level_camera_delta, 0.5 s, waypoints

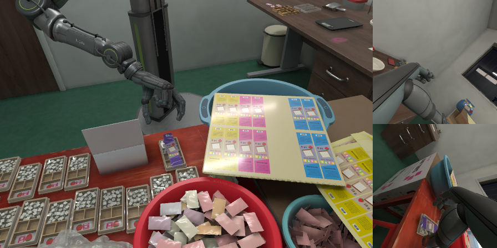R -105 520 683, 8 85 -53, 100 -7 5, 84, tips 18 5 148, 28 106 149, 8 107 149, -12 48 79, -25 46 71. L 641 260 1379, -6 12 -99, -99 11 7, 114, tips 18 13 147, 25 -124 148, 5 -124 149, -15 -125 145, -33 -123 122. Camera 601, -4 63 78, 100 6 0

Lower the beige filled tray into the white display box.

R500497501493477507501t500500500i500500500m500500500r500500500l501500499 L500500500500500500500
